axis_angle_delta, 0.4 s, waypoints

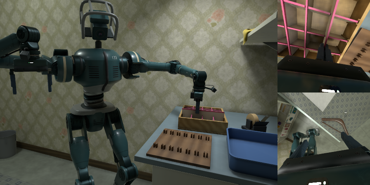R 307 -370 1049, 0 0 -100, 0 -100 0, 110. L 395 474 874, 0 0 -100, 65 -76 0, 3. Base. Camera 1161 -403 1180, -84 51 -18, 52 86 2

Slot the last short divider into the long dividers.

left position: 0.0 0.1 -2.9; rotation: 0.72 0.37 0.59 0.7; gripper: 0.0
base: 0.0 0.0 0.0
